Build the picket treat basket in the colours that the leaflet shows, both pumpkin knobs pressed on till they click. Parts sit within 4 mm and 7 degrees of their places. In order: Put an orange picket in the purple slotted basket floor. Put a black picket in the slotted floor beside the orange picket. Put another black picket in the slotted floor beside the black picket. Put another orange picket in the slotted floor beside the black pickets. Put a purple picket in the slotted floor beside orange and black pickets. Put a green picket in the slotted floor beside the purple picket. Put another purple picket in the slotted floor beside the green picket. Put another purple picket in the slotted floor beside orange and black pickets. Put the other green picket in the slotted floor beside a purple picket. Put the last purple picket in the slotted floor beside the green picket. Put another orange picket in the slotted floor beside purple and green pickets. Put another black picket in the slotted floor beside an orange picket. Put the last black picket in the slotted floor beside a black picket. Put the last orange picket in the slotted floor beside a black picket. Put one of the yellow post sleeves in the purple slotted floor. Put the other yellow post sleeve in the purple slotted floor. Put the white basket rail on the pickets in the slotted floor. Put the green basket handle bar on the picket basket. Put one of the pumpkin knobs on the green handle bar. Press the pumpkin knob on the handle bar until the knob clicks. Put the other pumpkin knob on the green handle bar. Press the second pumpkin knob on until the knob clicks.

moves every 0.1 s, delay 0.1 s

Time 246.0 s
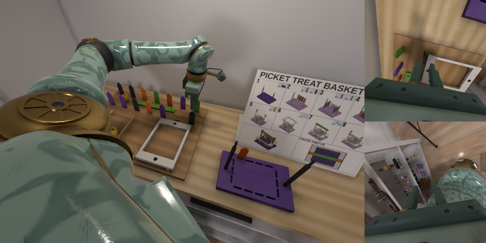C546 R562709183522575562463565434034e559598134 L511607371500600500468500405020e441547352 E554547

L499506500500500500500
L500503499
hold
L500500500
hold
hold
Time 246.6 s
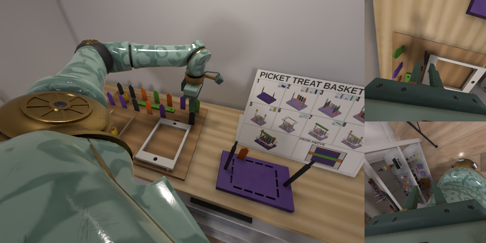C546 R562709183522575562463565434034e559598134 L511609371500600500468500405020e441548352 E554547

hold
L500509499
L500518499
L499522499
L500519499
L500512499
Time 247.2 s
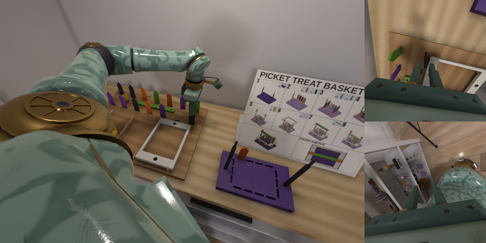C546 R562709183522575562463565434034e559598134 L511616371500600500468500405020e442550352 E554547

hold
L499500500
hold
L500499500500500500480
L500499500
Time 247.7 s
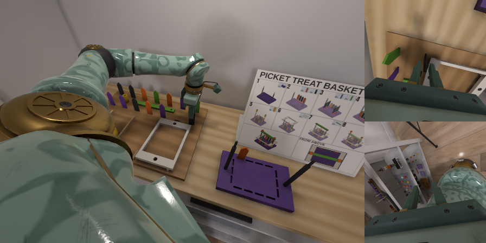C546 R562709183522575562463565434034e559598134 L511618371500600500468500405020e442551352 E554547

hold
hold
L500494500
L500485500
L500473500
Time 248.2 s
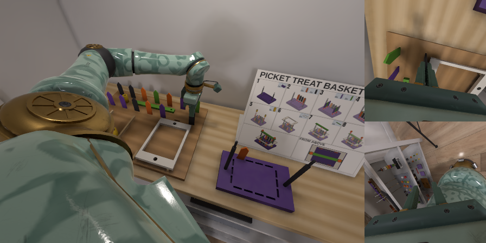C546 R562709183522575562463565434034e559598134 L511615371500600500468500405004e442550352 E554547

L500462500
L503455498
L507451494
L515457486
L527469475
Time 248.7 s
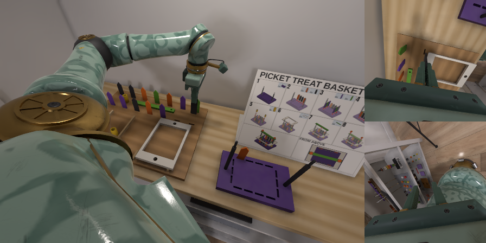C546 R562709183522575562463565434034e559598134 L514593368500600500468500405004e443544353 E554547

L536482468
L539492464
L540497463501500500500
L540498463
L540499463
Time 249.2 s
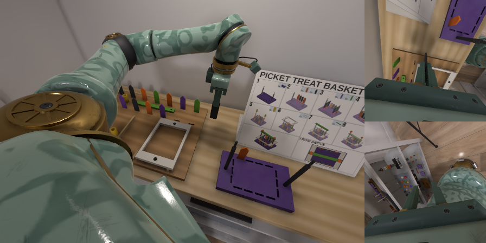C546 R562709183522575562463565434034e559598134 L534588350500600501468501405004e463545355 E554547

L540499463
L540499463
L541499463499499500500e547507490
L540502464
L538507464
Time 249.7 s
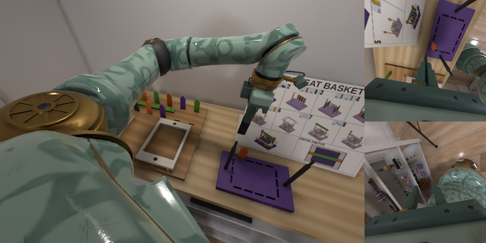C546 R562710183522575562463565434034e559598135 L555588331499600500469500405004e487548351 E554547

L530519472
L516536485
L504544496
L499540500e495520498
L499529501e495513499
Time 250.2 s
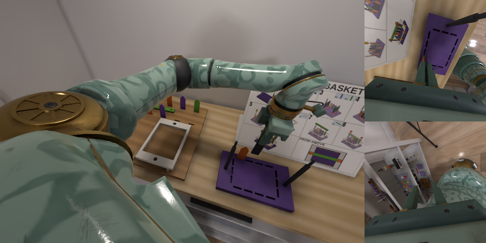C546 R562709183522575562463565434034e559598134 L563605323499600500469500405004e495557346 E554547

L499519500e497509499
L499512500
L499507501
L499503500
L500501500
